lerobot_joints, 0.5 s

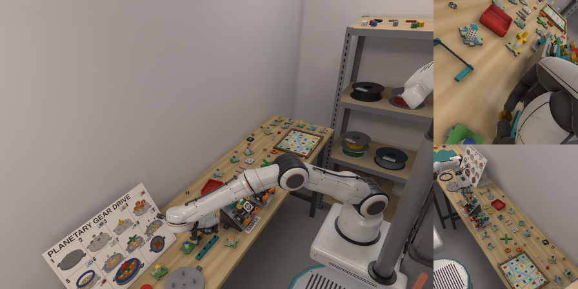R joints -45 54 61 -64 111 99, 590 365 25, 0 0 -100, 11 -99 0, 6, tips 25 47 154, 25 86 156, 9 64 89, -15 60 80, -31 59 72. Torso joints 504. Base. Camera 3 916 1004, 54 -65 -54, -80 -60 -8
{"j1.pos": -45.0, "j2.pos": 53.8, "j3.pos": 60.7, "j4.pos": -63.8, "j5.pos": 110.6, "j6.pos": 99.0, "grip.pos": 5, "thumb_x.pos": 24.7, "thumb_y.pos": 47.2, "thumb_z.pos": 154.3, "index_x.pos": 25.2, "index_y.pos": 85.5, "index_z.pos": 155.8, "middle_x.pos": 9.0, "middle_y.pos": 64.0, "middle_z.pos": 88.8, "ring_x.pos": -14.5, "ring_y.pos": 60.0, "ring_z.pos": 79.6, "little_x.pos": -31.0, "little_y.pos": 59.2, "little_z.pos": 72.1, "t1.pos": 504.4, "forward.pos": 0.0, "left.pos": 0.0, "turn_left.pos": 0.0}

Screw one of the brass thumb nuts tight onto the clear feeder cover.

{"j1.pos": -42.1, "j2.pos": 49.2, "j3.pos": 63.5, "j4.pos": -65.6, "j5.pos": 109.2, "j6.pos": 94.0, "grip.pos": 0, "thumb_x.pos": 25.0, "thumb_y.pos": 51.2, "thumb_z.pos": 152.6, "index_x.pos": 25.4, "index_y.pos": 81.5, "index_z.pos": 154.2, "middle_x.pos": 9.0, "middle_y.pos": 64.1, "middle_z.pos": 88.7, "ring_x.pos": -14.8, "ring_y.pos": 60.5, "ring_z.pos": 79.2, "little_x.pos": -30.1, "little_y.pos": 58.8, "little_z.pos": 72.8, "t1.pos": 504.5, "forward.pos": 0.0, "left.pos": -0.1, "turn_left.pos": 0.0}
